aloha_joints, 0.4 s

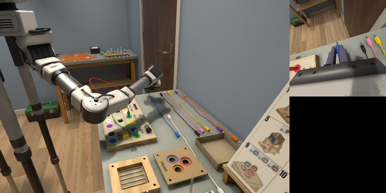R joints 59 64 -86 101 -78 65 -52, 749 106 856, 6 75 -66, 100 -8 -1, 12. Torso joints 645. Base. Camera 455 -869 1285, 25 87 -43, 96 -28 -3
[1.032, 1.118, -1.509, 1.755, -1.363, 1.138, -0.913, 0.11, 0.645, 0.000, 0.000, 0.000]

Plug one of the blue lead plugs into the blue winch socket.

[1.104, 1.331, -1.505, 1.981, -1.497, 1.150, -0.453, 0.00, 0.645, 0.000, 0.000, 0.000]
